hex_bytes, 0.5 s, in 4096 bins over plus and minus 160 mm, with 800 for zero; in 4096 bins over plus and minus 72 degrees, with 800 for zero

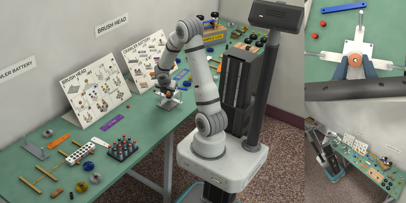R 92 1160 1719, 20 88 44, 91 0 -41, 30. Base. Camera 1239, 0 58 82, 100 0 0

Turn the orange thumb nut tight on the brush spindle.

8048008078027C0801A38800800800
